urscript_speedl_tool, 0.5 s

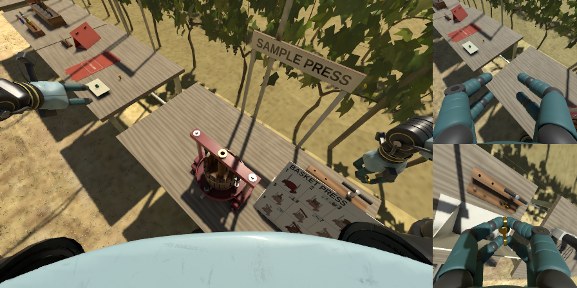R 496 513 190, 25 96 -8, 92 -27 -27, 0, tips 19 -8 130, 19 7 130, -19 7 130, -19 -8 131. L -420 343 383, -4 64 76, 100 0 5, 40, tips 19 28 131, 19 -28 131, -19 -28 131, -19 28 131. Base. Camera 823, 0 85 52, 100 0 0

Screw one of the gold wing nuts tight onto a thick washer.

speedl(in_tool([0.019, -0.248, -0.074, 0.16, 0.15, -0.71]), a=5) # right
rq_move(255) # right
set_thumb([0.000, 0.000, 0.000]) # right
set_index([0.000, 0.000, 0.000]) # right
set_middle([0.000, 0.000, 0.000]) # right
set_ring([0.000, 0.000, 0.000]) # right
speedl(in_tool([0.000, -0.001, 0.000, 0.00, 0.00, 0.00]), a=5) # left
rq_move(164) # left
set_thumb([0.000, 0.000, 0.000]) # left
set_index([0.000, 0.000, 0.000]) # left
set_middle([0.000, 0.000, 0.000]) # left
set_ring([0.000, 0.000, 0.000]) # left
set_base([0.000, 0.000, 0.000])
